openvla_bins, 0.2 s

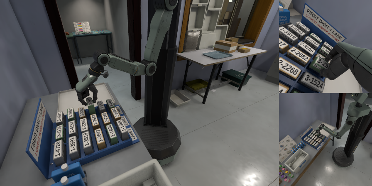R -288 50 772, 6 83 56, -90 28 -33, 16, tips 19 31 148, 20 79 150, 8 54 76, -13 52 68. Base. Camera 587, -1 -84 -54

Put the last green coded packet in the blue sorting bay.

128 134 132 127 132 127 2 128 128 128 128 128 128 128 128 128 128 128 128 128 128 128
